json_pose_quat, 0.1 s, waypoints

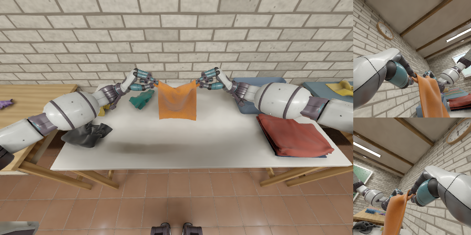R 678 -103 1099, -1 97 -26, 17 25 95, 0, tips 10 49 152, 25 65 154, 9 56 78. L 676 102 1099, 7 -97 -25, -19 23 -95, 0, tips 12 -50 152, 26 -64 154, 9 -56 78. Base. Head 0 52. Camera 164 0 1482, 62 0 -79, 0 -100 0
{"right": {"position": [0.678, -0.103, 1.099], "rotation": [0.056, -0.068, -0.790, -0.607], "gripper": 0.000, "thumb": [0.010, 0.049, 0.152], "index": [0.025, 0.065, 0.154], "middle": [0.009, 0.056, 0.078]}, "left": {"position": [0.676, 0.102, 1.099], "rotation": [0.030, 0.097, -0.785, 0.611], "gripper": 0.000, "thumb": [0.012, -0.050, 0.152], "index": [0.026, -0.064, 0.154], "middle": [0.009, -0.056, 0.078]}, "base": [0.000, 0.000, 0.000], "head": [-0.001, 0.907]}

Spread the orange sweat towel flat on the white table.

{"right": {"position": [0.678, -0.104, 1.099], "thumb": [0.023, 0.064, 0.148], "index": [0.027, 0.053, 0.150]}, "left": {"position": [0.677, 0.103, 1.099], "rotation": [0.027, 0.097, -0.785, 0.611], "thumb": [0.023, -0.064, 0.148], "index": [0.027, -0.053, 0.149]}, "head": [0.015, 0.905]}
